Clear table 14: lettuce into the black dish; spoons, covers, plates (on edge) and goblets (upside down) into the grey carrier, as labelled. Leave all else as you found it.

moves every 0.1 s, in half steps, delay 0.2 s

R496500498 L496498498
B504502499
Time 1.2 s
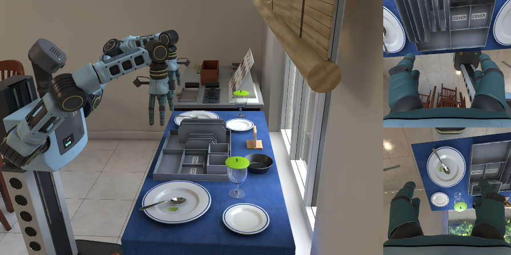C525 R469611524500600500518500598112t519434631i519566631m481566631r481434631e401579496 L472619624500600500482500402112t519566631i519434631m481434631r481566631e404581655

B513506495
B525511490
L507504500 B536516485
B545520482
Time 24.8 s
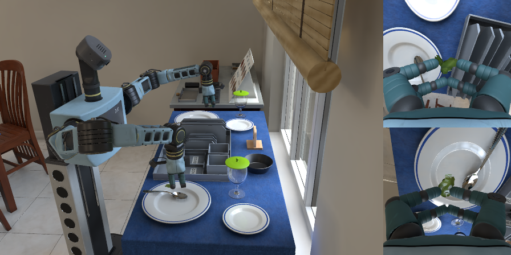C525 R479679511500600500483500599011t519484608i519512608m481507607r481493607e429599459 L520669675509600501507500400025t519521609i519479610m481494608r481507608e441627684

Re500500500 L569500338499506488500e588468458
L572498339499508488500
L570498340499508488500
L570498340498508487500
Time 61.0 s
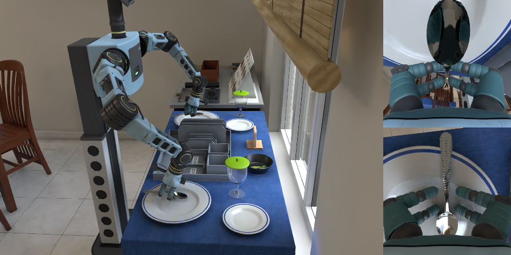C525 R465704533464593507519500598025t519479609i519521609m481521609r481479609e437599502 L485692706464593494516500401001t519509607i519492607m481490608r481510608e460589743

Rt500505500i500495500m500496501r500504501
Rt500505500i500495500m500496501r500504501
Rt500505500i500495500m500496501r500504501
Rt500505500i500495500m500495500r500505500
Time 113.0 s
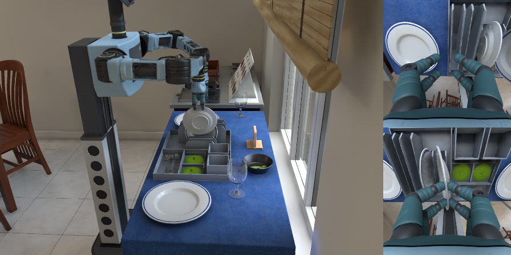C525 R502644620499600500490500400000t519491627i519507627m481509627r481495627e483579547 L507648671500600504490504401023t519520631i519480631m481480631r481520631e471585736

Ri499488494m499482491r499526479
R498500494500502500500i499488494m499482491r499526479
R499502491500506500500i499488494m499482491r499526479
R500508486500510500500i499488494m499482491r499526479
R498516484501512502500i499488494m499482491r499526479
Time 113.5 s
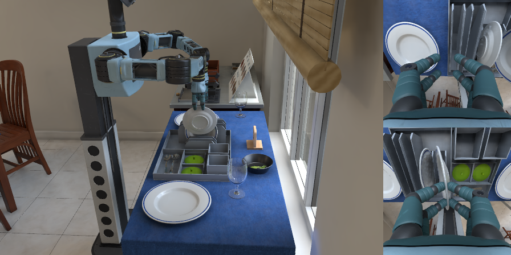C525 R502644620499600500489500401000t519491627i519506627m481509627r481495627e483579546 L507648671500600504490504401023t519520631i519480631m481480631r481520631e471585736

R500528486501510502500i499488494m499482491r499526479
R499538491i499488494m499482491r499526479
R500538507497504500500i499488494m499482491r499526479
R500530524494502499500i499488494m499482491r499526479
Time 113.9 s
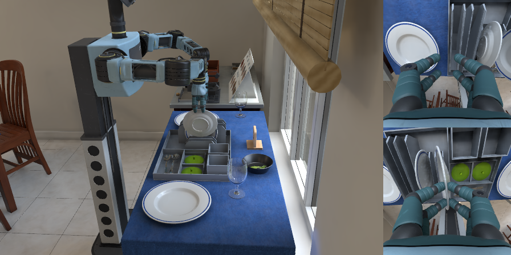C525 R503648618499600500484500401000t519491627i519506627m481509627r481495627e483581545 L507648671500600504490504401023t519520631i519480631m481480631r481520631e471585736

R501522539490500500500m499482491
R500518549490500500500m499482491 L497498500
R498524543491500501500i499488495
R499534530494500499500i499488495m499483491
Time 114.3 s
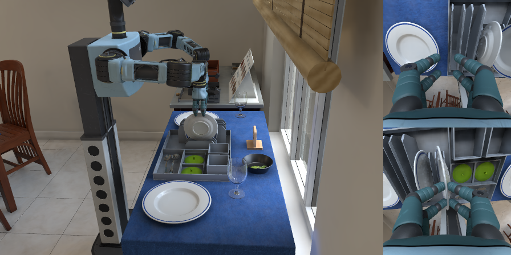C525 R503653623498600496483496402000t519491627i519506627m481509627r481495627e485583552 L507648671500600504490504401023t519520631i519480631m481480631r481520631e471585736

R498546514497500500500i499489495m499483491
R498552504m499483491
R497548500
R497538500i499488494
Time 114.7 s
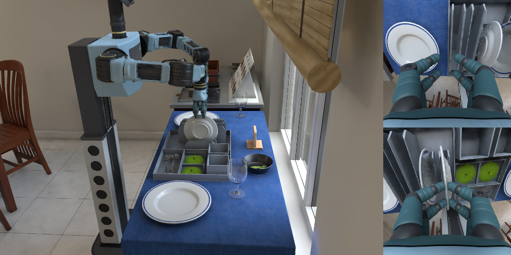C525 R503659626498600493483492402000t519491627i519506627m481509627r481495627e485586558 L507648671500600504490504401023t519520631i519480631m481480631r481520631e471585736

R497524500i499488494
R497512500m499483492
Ri499489495m499483492
Ri499489495m499483492
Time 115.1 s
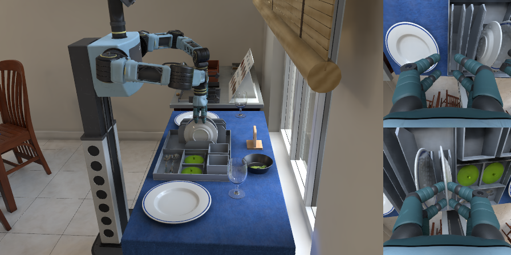C525 R503664627498600493483492402000t519491627i519506627m481509627r481495627e485588559 L507648671500600504490504401023t519520631i519480631m481480631r481520631e471585736

Ri499489495m499483492r499527479
Ri499489495m499483492
Rt500508496i499490496m499485494r500524483
Rt500504499i500496499m500494498r500511494
R499502498t500499500i500501500m500501500r500499500
Rt500497500i500503500m500503500r500497500
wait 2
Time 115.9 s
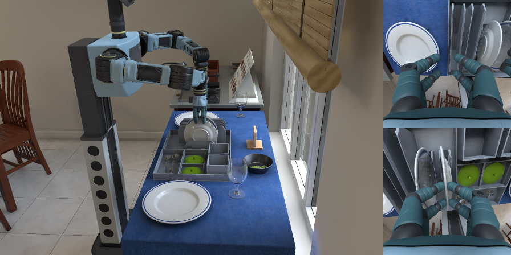C525 R503664627498600493483493402002t519490628i519508627m481510627r481493628e485589559 L507648671500600504490504401023t519520631i519480631m481480631r481520631e471585736

Rt500501500
Rt500501500
hold
R497490500
R497480500
R498458501
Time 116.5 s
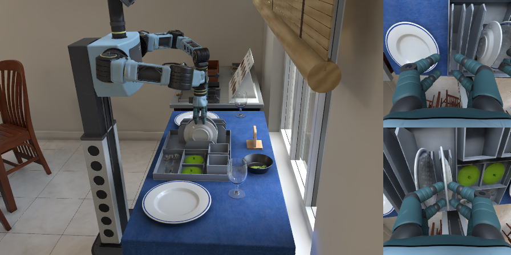C525 R503664626498600493483493402004t519489627i519509627m481512627r481491628e485589559 L507648671500600504490504401023t519520631i519480631m481480631r481520631e471585736

R500436503
R500422503t500499500i500502500r500498500
R498418501t500496502i500506502m500503502r500493502
R500436500t500494503i500508503m500506503r500491503
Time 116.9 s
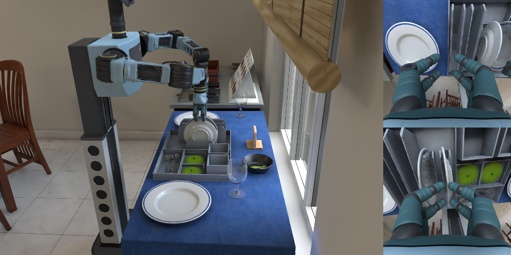C525 R503658627498600493483493402004t519489627i519510627m481512627r481491628e485585558 L507648671500600504490504401023t519520631i519480631m481480631r481520631e471585736

R499460498t500494503i500507503m500506503r500492503
Rt500495502i500505502m500505502r500494502
Ri500504501
Rm500502501
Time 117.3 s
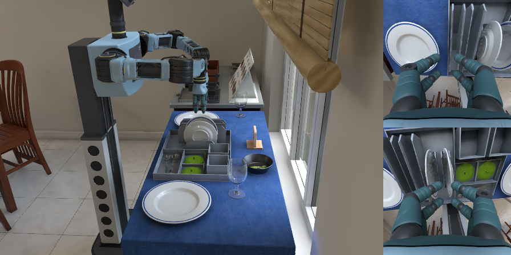C525 R504649627498600493483493402016t519484630i519516630m481516630r481484630e485581558 L507648671500600504490504401023t519520631i519480631m481480631r481520631e471585736

Ri500502501
Rt500499500
Rm500501500r500499500 B494503504
B483508512
B469514522
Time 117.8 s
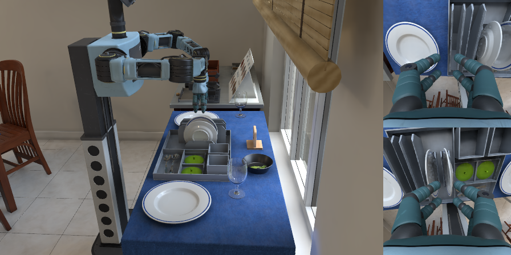C525 R504648627498600493483493402023t519481631i519520631m481519631r481481631e485581558 L507648671500600504490504401023t519520631i519480631m481480631r481520631e471585736

B457519531
B449522537
B445523539
B446523538
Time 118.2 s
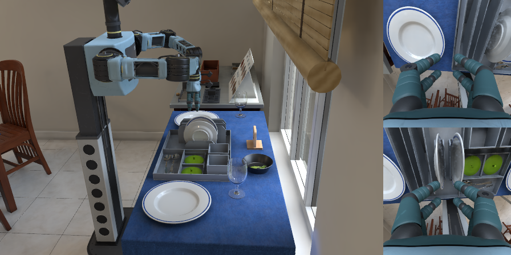C525 R490648641498600493490493401024t519480631i519520631m481520631r481480631e475581574 L491648685500600504497504400023t519520631i519480631m481480631r481520631e445585750

B452521535
R504502492 B462517528
B474511519
B488505509
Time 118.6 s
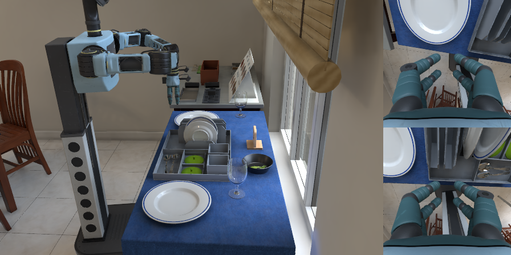C525 R466648662500600493501493400024t519480631i519520631m481520631r481480631e460581591 L462648705500600503508503400023t519520631i519480631m481480631r481520631e413585763

hold
hold
hold
hold
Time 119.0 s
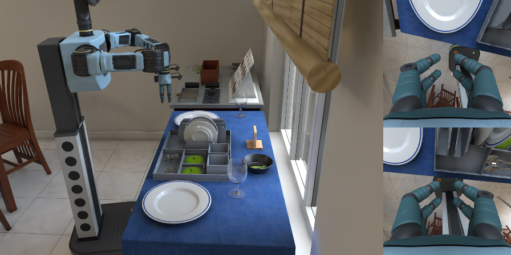C525 R461648665500600493503493400024t519480631i519520631m481520631r481480631e458581593 L456648709500600504510504401023t519520631i519480631m481480631r481520631e408585765

hold
hold
hold
hold
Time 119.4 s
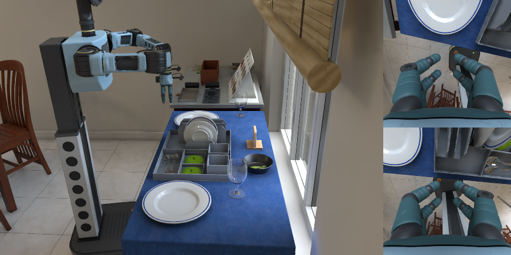C525 R461648666500600493503493400024t519480631i519520631m481520631r481480631e458581594 L456648709500600503510503401023t519520631i519480631m481480631r481520631e408585765

hold
hold
hold
R497504492506506501500i500499500 L501510509495496496500t500502500i500498500m500498500r500502500
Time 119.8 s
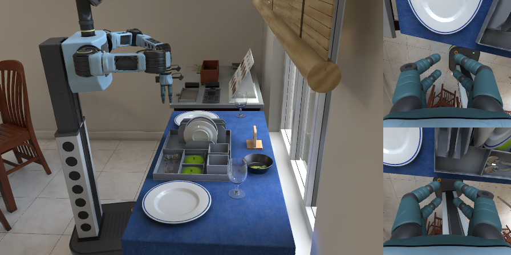C525 R462648665499600493503493400024t519480631i519520631m481520631r481480631e458581594 L457648709499600504510504401023t519520631i519480631m481480631r481520631e408585765

R497512485511514502500t500504499i500493498m500494498r500506498 L511526522487490495500
R496524471522528504500t499500500i500499500m500499500r500501500 L524554547473478490500
R494536457533540506500t500505499i500492498m500492498r500508498 L534580569460470484500
R492544447542550507500t500499501i500501501m500502501r500498501 L542600588451462479500
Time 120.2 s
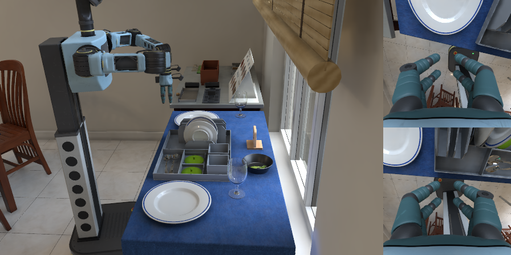C525 R461649664499600496499496400019t519482630i519517631m481518630r481482630e458582590 L457651711501600500513500401026t519521631i519479631m481479631r481521631e404586767

R490550441546556506500t500500501i500502501m500502501r500498501 L546610600445456475500
R489550432546556506500 L549616607443454474500
R489548422545556505500i500502500 L551618611442452473500
R486540404540554504500 L551618611444452473500
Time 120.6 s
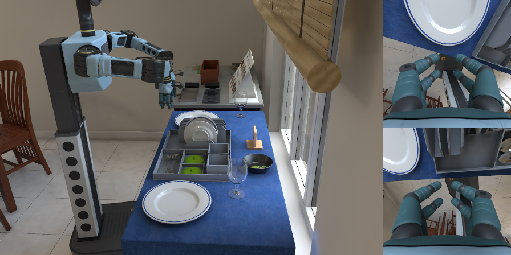C525 R461655658497599515477514404018t519482631i519516631m481517630r481483630e456587575 L463664721510597478528476407027t519522631i519478631m481478631r481522631e395588770

R482530388536550502500 L549612607449452473500
R478520366529546499500 L540592592461460476500
R476512348524542495500 L529568568472468481500
R474506335520540493500 L516540540
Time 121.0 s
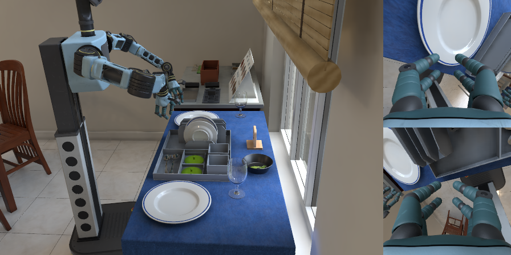C525 R459662643504592539448535422020t518482631i519518631m481519631r481481631e442593545 L473683738532582452545442432027t519522631i519478631m481478631r481522631e392596769

R474502328516540491500
R474500325514540492500
R474500325514538492500
R475500326513538491500
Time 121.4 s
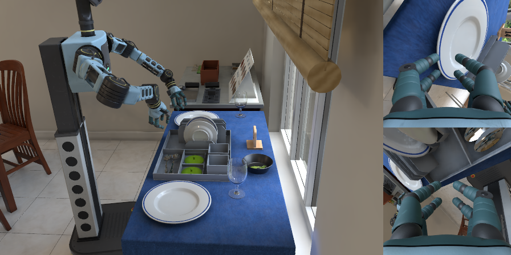C525 R456663618517587547434545440020t518482631i519518631m481519631r481481631e416588524 L476690745542575448547433442027t519522631i519478631m481478631r481522631e393601767

R475500326512536489500e323428478 L498500501
R475500326508534487500e340430498
R477500325505530487500e359438512
R476500324502526486500e374456523
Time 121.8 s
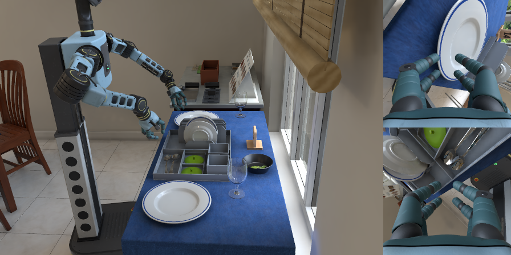C525 R452663592530582549426553458020t518482631i519518631m481519631r481481631e387577518 L476690745543575449547433443027t519522631i519478631m481478631r481522631e393601767

R477500323500524486500e373488531
R478500324500522483500
R476498328499522481500
R474500332501520480500
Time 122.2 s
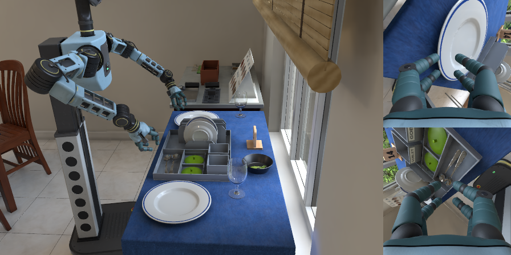C525 R449664564543579544425558469020t518482631i519518631m481519631r481481631e367572522 L476690745543575449547433443027t519522631i519478631m481478631r481522631e393601767

R474502335499520481500
R476516341499518481500e447568533
R477532347496514481500e469576525
R479560363495510479500e491594519
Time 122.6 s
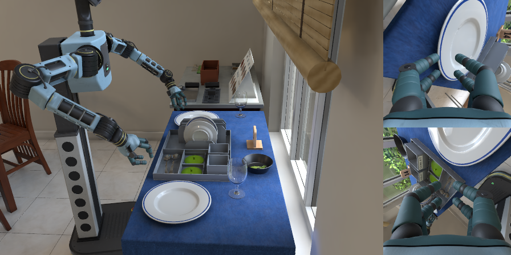C525 R446663538555574539428566478020t518482631i519518631m481519631r481481631e353581528 L476690745543575449547433442027t519522631i519478631m481478631r481522631e393601767

R482586378492504479500e513608515
R483610397491500477500
R488620413488498476500 L499500498499500498500
R491608435489496481500
